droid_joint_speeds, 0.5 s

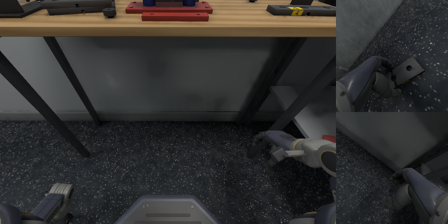R joints 107 47 -76 133 55 -90 10, 341 -331 407, 0 1 -100, 100 0 0, 63, tips 16 7 125, 24 86 126, 6 86 126, -10 40 66, -22 39 59. L joints 103 39 -118 61 27 -83 154, 159 486 19, 0 -1 -100, 93 -38 0, 68, tips 15 -5 124, 23 -88 125, 6 -89 126, -10 -40 66, -21 -39 60. Torso joints 15. Base. Head 0 48. Camera 110 0 875, 67 0 -74, 0 -100 0

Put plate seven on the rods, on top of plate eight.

[0.00, 0.00, 0.00, 0.00, 0.00, 0.00, 0.00, 0.34, 0.000, 0.000, 0.000, 0.000, 0.000, 0.000, 0.000, 0.000, 0.000, 0.000, 0.000, 0.000, 0.000, 0.000, 0.000, -0.02, -0.02, 0.01, -0.04, -0.01, 0.02, 0.00, 0.29, 0.000, 0.000, 0.000, 0.000, 0.000, 0.000, 0.002, 0.002, -0.002, 0.000, 0.000, 0.000, 0.000, 0.000, 0.000, 0.000, 0.000, 0.000, 0.000, 0.00, 0.00]
